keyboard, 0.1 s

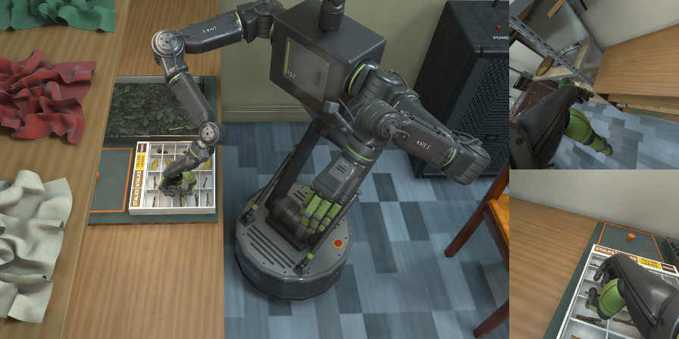R -170 1181 873, 2 89 -45, -100 2 1, 6, tips 17 32 106, 18 63 108, 6 43 74, -10 41 65, -21 39 59. L 182 846 616, 0 100 0, 72 0 69, 96, tips 15 12 123, 21 -106 124, 4 -106 125, -13 -107 122, -28 -104 102. Base. Camera 1231, 4 77 64, 100 -5 0

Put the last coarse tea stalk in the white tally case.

R> r7 x1
